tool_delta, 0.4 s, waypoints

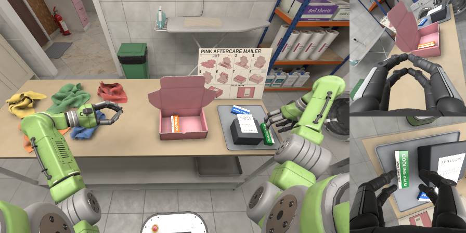R 482 596 412, -24 97 3, -96 -24 14, 50, tips 18 -33 147, 18 33 147, -18 33 146, -18 -33 146. L -243 485 412, 78 35 53, 29 54 -79, 0, tips 18 6 146, 18 -7 146, -18 -6 146, -18 7 146. Base. Head -3 52. Camera 1506, 0 78 62, 100 0 0

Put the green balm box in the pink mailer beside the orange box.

R503485560500500500501t500500500i500500500m500500500r500500500 L500500500t500497499i500503498m500503498r500497498 B500500500
